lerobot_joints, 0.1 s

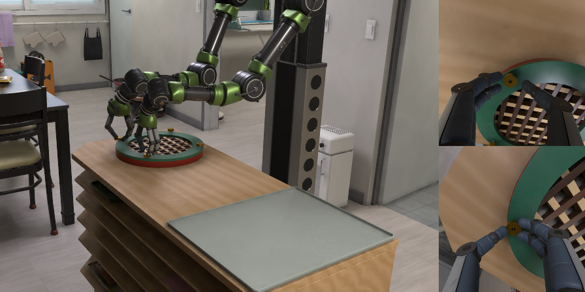R joints -11 21 78 -31 -74 -127, 645 -170 891, 0 0 -100, -77 64 0, 14, tips 0 -15 144, 12 19 146, -12 15 146. L joints -10 30 67 38 -84 108, 648 50 904, 0 -1 -100, 13 -99 1, 32, tips 0 25 145, 12 -24 147, -12 -24 146. Torso joints 690. Base. Camera 1510 1631 1527, -57 -76 -32, -81 59 3
{"right_j1.pos": -10.6, "right_j2.pos": 21.2, "right_j3.pos": 78.3, "right_j4.pos": -31.0, "right_j5.pos": -73.6, "right_j6.pos": -127.4, "right_grip.pos": 11, "right_thumb_x.pos": 0.0, "right_thumb_y.pos": -14.9, "right_thumb_z.pos": 143.7, "right_index_x.pos": 11.5, "right_index_y.pos": 18.7, "right_index_z.pos": 145.8, "right_middle_x.pos": -11.5, "right_middle_y.pos": 14.6, "right_middle_z.pos": 145.6, "left_j1.pos": -10.2, "left_j2.pos": 29.8, "left_j3.pos": 67.0, "left_j4.pos": 38.3, "left_j5.pos": -83.9, "left_j6.pos": 107.7, "left_grip.pos": 25, "left_thumb_x.pos": 0.0, "left_thumb_y.pos": 24.9, "left_thumb_z.pos": 145.3, "left_index_x.pos": 11.5, "left_index_y.pos": -23.9, "left_index_z.pos": 146.6, "left_middle_x.pos": -11.5, "left_middle_y.pos": -24.4, "left_middle_z.pos": 146.5, "t1.pos": 690.3, "forward.pos": 0.0, "left.pos": 0.0, "turn_left.pos": 0.0}

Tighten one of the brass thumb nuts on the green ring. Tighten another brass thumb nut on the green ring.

{"right_j1.pos": -11.5, "right_j2.pos": 22.9, "right_j3.pos": 75.8, "right_j4.pos": -35.7, "right_j5.pos": -79.2, "right_j6.pos": -117.1, "right_grip.pos": 0, "right_thumb_x.pos": 0.0, "right_thumb_y.pos": 3.6, "right_thumb_z.pos": 135.2, "right_index_x.pos": 11.5, "right_index_y.pos": 3.4, "right_index_z.pos": 140.3, "right_middle_x.pos": -11.5, "right_middle_y.pos": -0.4, "right_middle_z.pos": 139.7, "left_j1.pos": -10.2, "left_j2.pos": 29.7, "left_j3.pos": 68.3, "left_j4.pos": 38.2, "left_j5.pos": -84.8, "left_j6.pos": 108.6, "left_grip.pos": 25, "left_thumb_x.pos": 0.0, "left_thumb_y.pos": 24.2, "left_thumb_z.pos": 145.6, "left_index_x.pos": 11.5, "left_index_y.pos": -24.2, "left_index_z.pos": 146.5, "left_middle_x.pos": -11.5, "left_middle_y.pos": -24.4, "left_middle_z.pos": 146.7, "t1.pos": 690.4, "forward.pos": -0.2, "left.pos": 0.1, "turn_left.pos": 0.0}
